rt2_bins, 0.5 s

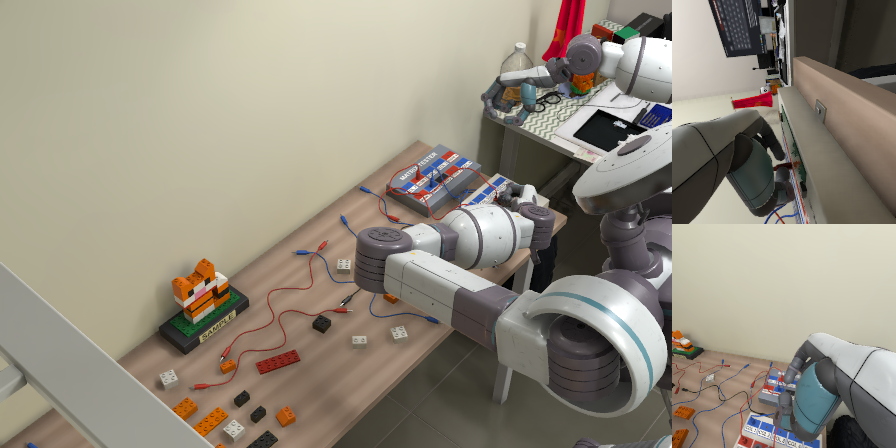R 636 -398 272, 0 57 -82, 100 1 0, 6, tips 24 39 133, 26 77 135, 9 54 92. L 601 -368 56, 89 -4 -45, 1 100 -8, 4, tips 24 -40 133, 26 -76 136, 8 -55 92. Camera -244 1157 1560, 50 -54 -68, -74 -67 -1

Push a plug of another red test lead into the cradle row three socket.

0 128 128 128 128 128 128 242 128 128 128 128 128 128 128 128 128 130 127 134 128 128 128 244 128 127 127 129 129 128 128 128 128
